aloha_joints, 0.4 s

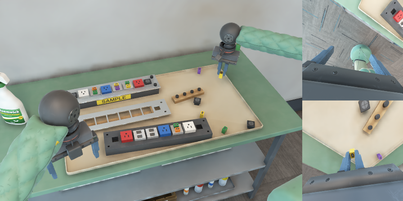R joints 113 62 -107 99 100 -91 -89, 772 -446 123, 1 0 -100, 82 57 0, 14. L joints 118 68 -84 122 -63 110 -120, 544 344 313, 0 0 -100, 0 -100 0, 110. Torso joints 447. Camera 52 432 1004, 59 -40 -70, -55 -83 1
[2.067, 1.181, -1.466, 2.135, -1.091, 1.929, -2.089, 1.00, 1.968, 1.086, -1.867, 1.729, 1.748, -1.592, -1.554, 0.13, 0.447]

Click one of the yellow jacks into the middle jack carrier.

[2.069, 1.181, -1.465, 2.135, -1.090, 1.929, -2.089, 1.00, 1.990, 0.999, -1.885, 1.833, 1.794, -1.550, -1.143, 0.00, 0.446]
